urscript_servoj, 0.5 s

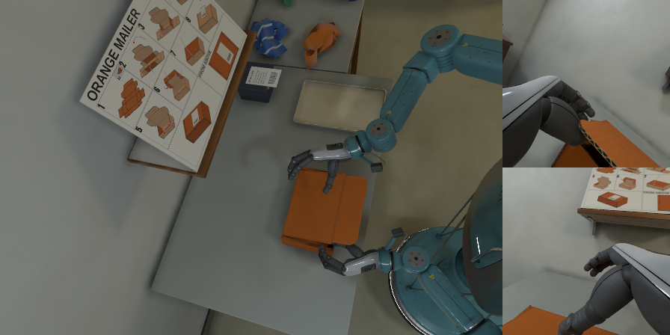R joints 70 39 -88 110 -8 -43 121, 563 -24 968, 37 64 -67, 90 -6 43, 89, tips 15 -8 123, 21 95 126, 4 95 126. L joints -1 10 -38 106 -80 -54 158, 485 116 881, 90 -37 -21, -41 -90 -17, 13, tips 16 -34 123, 21 -62 126, 4 -61 125. Torso joints 304. Base. Camera 437 335 1906, 28 -35 -89, -94 -28 -18
servoj([1.2284, 0.6814, -1.5302, 1.9230, -0.1415, -0.7435, 2.1054]) # right
rq_move(20) # right
set_thumb([0.015, -0.008, 0.123]) # right
set_index([0.021, 0.095, 0.126]) # right
set_middle([0.004, 0.095, 0.126]) # right
servoj([-0.0106, 0.1723, -0.6657, 1.8446, -1.4024, -0.9348, 2.7572]) # left
rq_move(220) # left
set_thumb([0.016, -0.034, 0.123]) # left
set_index([0.021, -0.062, 0.126]) # left
set_middle([0.004, -0.061, 0.125]) # left
set_torso([0.304])
set_base([0.000, 0.000, 0.0000])

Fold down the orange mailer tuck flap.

servoj([1.5251, 0.5271, -1.5737, 1.8931, 0.5441, -0.8559, 1.9765]) # right
rq_move(36) # right
set_thumb([0.015, -0.002, 0.125]) # right
set_index([0.021, 0.096, 0.126]) # right
set_middle([0.004, 0.096, 0.126]) # right
servoj([0.0448, 0.0616, -0.6513, 1.8433, -1.4169, -1.0307, 2.7426]) # left
rq_move(222) # left
set_thumb([0.014, -0.035, 0.124]) # left
set_index([0.021, -0.061, 0.126]) # left
set_middle([0.004, -0.062, 0.125]) # left
set_base([0.000, 0.000, 0.0001])
